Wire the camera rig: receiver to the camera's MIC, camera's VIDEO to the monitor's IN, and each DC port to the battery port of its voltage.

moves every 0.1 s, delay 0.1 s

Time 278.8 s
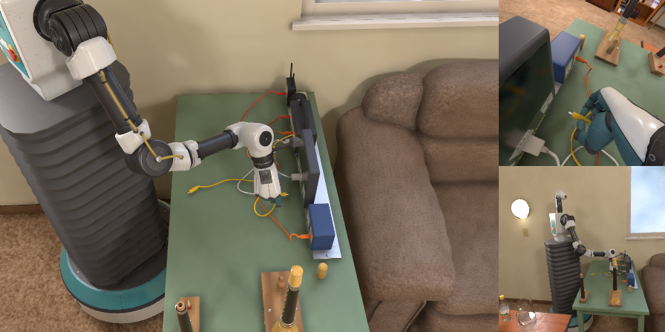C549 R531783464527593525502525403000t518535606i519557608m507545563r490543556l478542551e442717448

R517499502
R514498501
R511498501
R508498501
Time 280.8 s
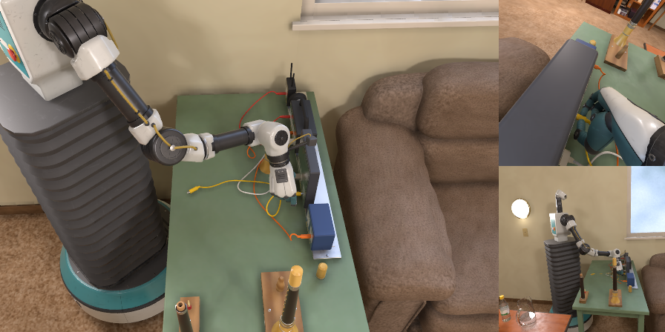C549 R538783464528593524501524403000t518535606i519557608m507545563r490543556l478542551e448716454

R496499501
hold
hold
hold
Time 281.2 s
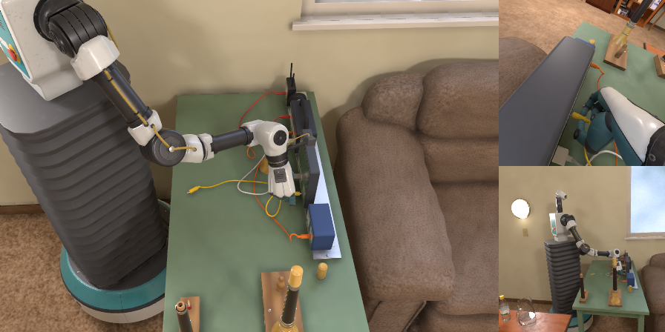C549 R537783465528593524501524403000t518535606i519557608m507545563r490543556l478542551e447716454

hold
hold
R499498500
R498497500
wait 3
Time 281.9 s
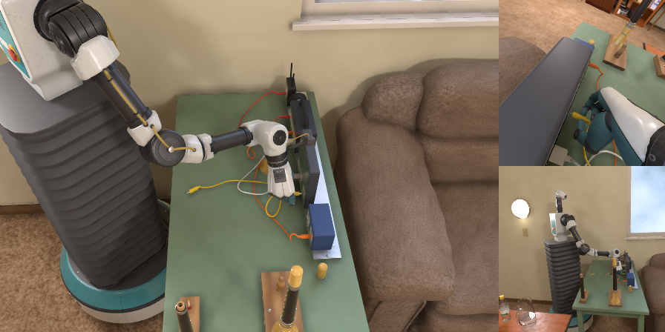C549 R537783464528593524501524403000t518535606i519557608m507545563r490543556l478542551e447716453

R501498501
R502498501
R502498501
R502499501
R502499501
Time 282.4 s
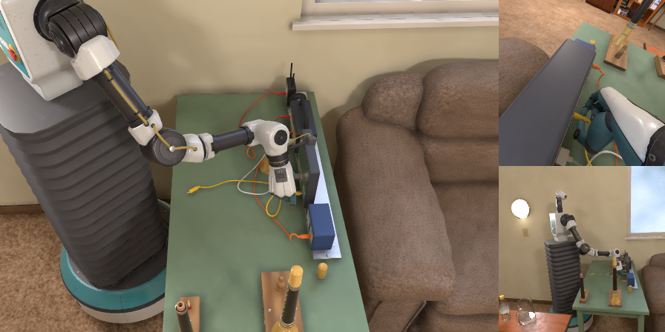C549 R538783465528593524501524403000t518535606i519557608m507545563r490543556l478542551e448716454

hold
hold
R501498500t500506497i501494497
R503498501t501511494i502490494m500500501r500500501
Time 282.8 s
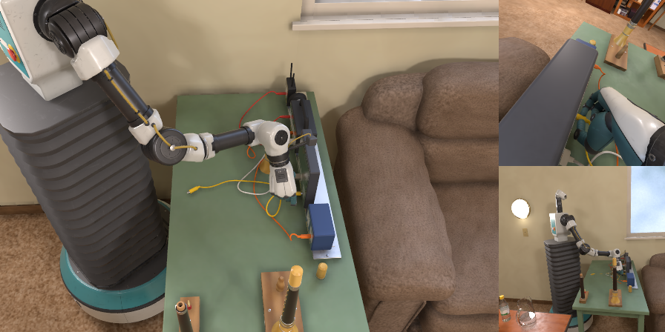C549 R538783464528593524501524403000t517536606i519557608m507545563r490543556l478542551e448716455

R504497501t502515492i503486492
R504497502r499500500
R504497501i503485491
R504498501t503515492m500500499r500500499
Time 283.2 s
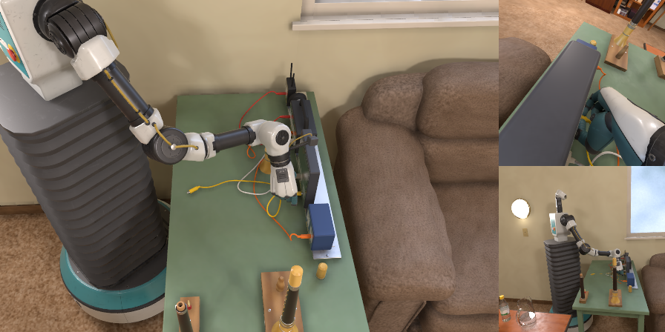C549 R539783465527593524501524403000t517536606i519557608m507545564r489543557l478542551e449716456

hold
R504498502
hold
hold
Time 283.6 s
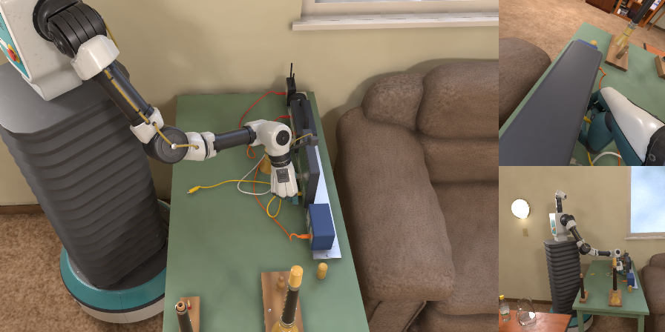C549 R539783465527593524501524403000t517536606i519557608m507545563r490543556l478542551e449716456

R503497501
hold
hold
R504497502500501500500t504522485i504479484m500500501
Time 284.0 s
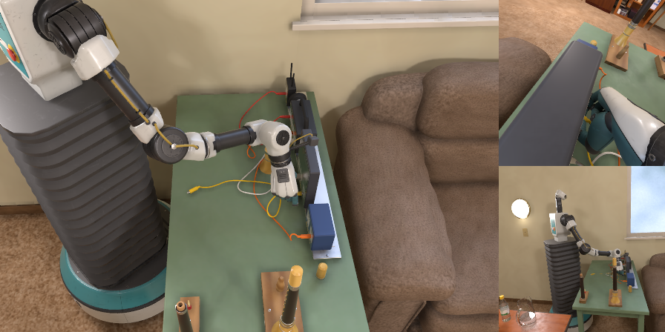C549 R539783465527593524501524403000t517536606i519557608m507545563r490543556l478542551e449716456

R506497502t506528479i506474478
R507497503i506474477
R508496502i507473477
R509496502m500500499
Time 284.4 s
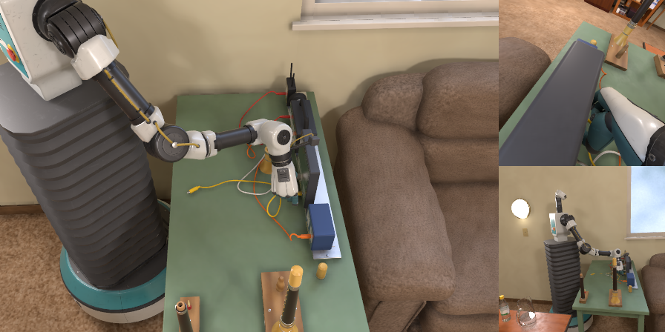C549 R540783465527593524500525403000t516537605i518557608m507545563r490543556l478542551e450716457

R511496503
R511496503500501499500
R511495503
hold
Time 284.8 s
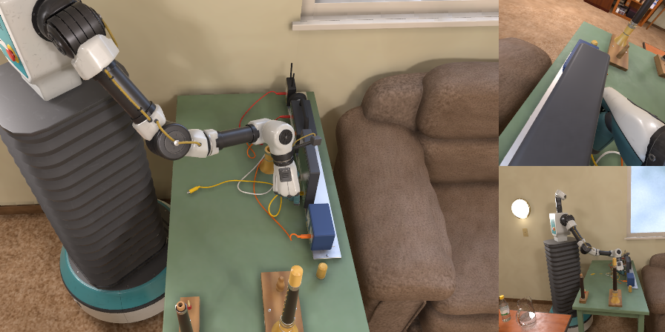C549 R541783465527593523498525403000t516538605i518557608m507545563r490543556l478542551e451715459

hold
hold
R504496502
R500496502t505522485i506477483
R499496502500499500500t502508496i502491496
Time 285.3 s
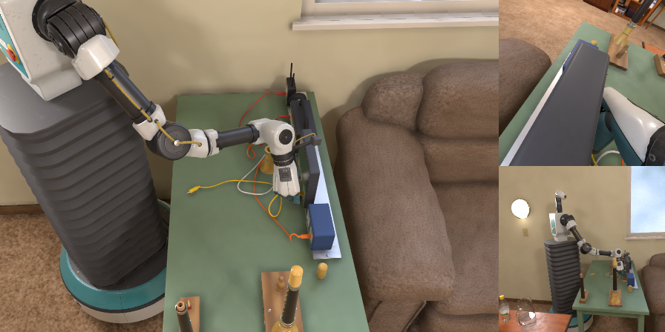C549 R541783465528593523499525403000t516538606i518557609m507545563r490543556l478542551e450716458

Rt500499500i500501500
Rt499497500i499503500
Rt499495500i499505500
Rt500489500i499509499m500499505r500499502l500499501
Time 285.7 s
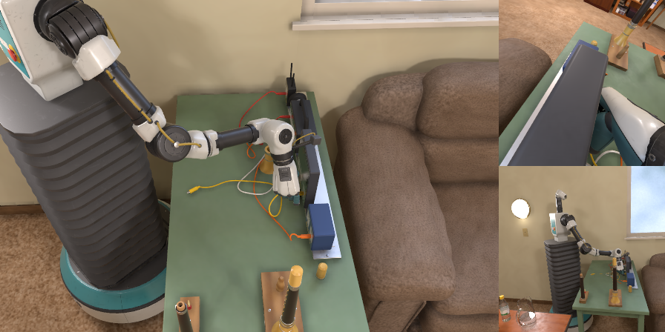C549 R541782466528593524499525403005t515534606i518562609m507545563r490543556l478542551e450716458

R500498501t501492500i499508498m500499506r500498506l501498505
Ri500504499m500500506r500499504l500499504
Rm499500506l500499503
Ri500498500m499500505r500500502l500500502
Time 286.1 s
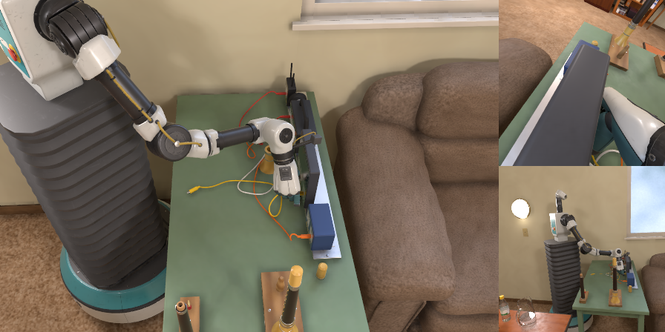C549 R541782466527593524499525403014t516527606i517568608m507544570r490541561l478540555e450716458

Rt501500500m500500504
Rm500500502l501500502
Rr500500502
Rr500500502l500500502
R496493499500500498500r500500502
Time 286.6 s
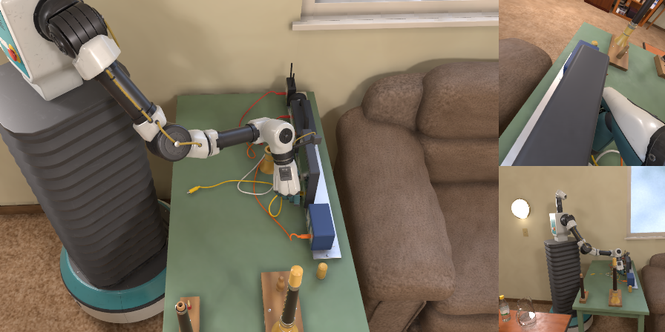C549 R541782466528593524499525403013t517527606i517567607m506544574r490541564l478540558e450716458

R490484496500500494500
R485478497500494494500r500499501
R482478503500484497500r500499501l501499501
R481482509500475501500
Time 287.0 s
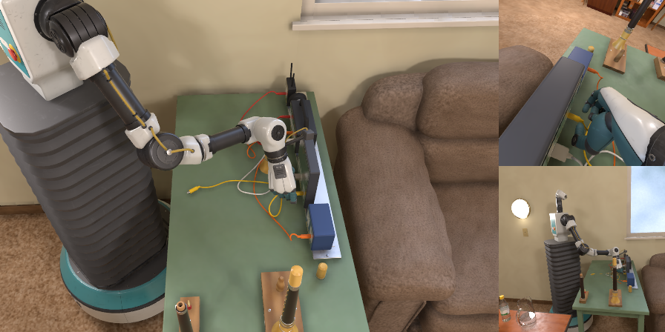C549 R535774466530592527514524404013t517527606i517567607m506544574r490540566l479539560e444715446

R480487514499470504500
R479490516499468506500t500502500i500498500
R478491517499468506500t500508498i501492497m500500498r500500498l500501498
R476493517499468506500t500504499i500496499m501500500r500500499l500500499
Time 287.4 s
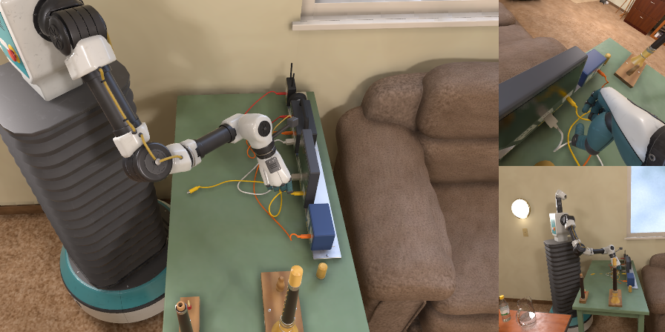C549 R527771471512593534548525416009t517530605i518564607m506544573r490540566l479539559e440710433

R474495517499468506500t501509497i502491496m500500498r500501498l500500498
R474496516499468506500t500496502i499504502m500500502r500500501l500500501
R474497516499468505500
R474499515499468505500
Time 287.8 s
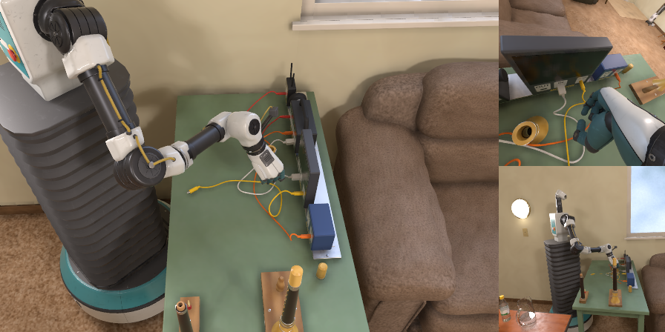C549 R516770477489594532578528444007t518531606i518563607m506543574r490540565l479539559e438705425

R474500514500467506500
R475500513500467505500
R476501512501468505500
R476502510501468504500
